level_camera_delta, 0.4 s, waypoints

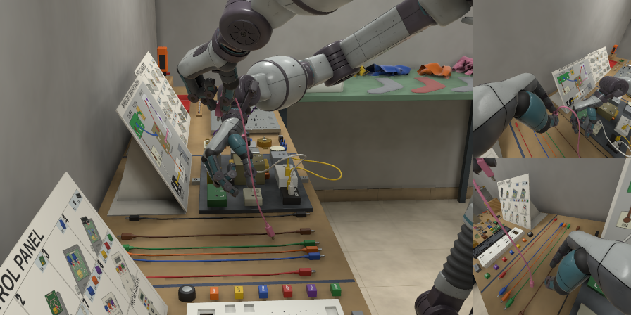R 9 481 1160, 45 71 -53, -87 22 -44, 11, tips 22 36 153, 23 81 155, 9 54 93. L -37 256 1024, 19 87 46, 92 1 -39, 0, tips 22 -45 153, 24 -72 155, 9 -55 82. Base. Camera 582, 0 34 94, 100 0 0

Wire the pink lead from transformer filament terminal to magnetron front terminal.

R540551450492484488499t500500500i500500500m500500500 L500500500500500500500t501494498i501506498m500500500 B500500500
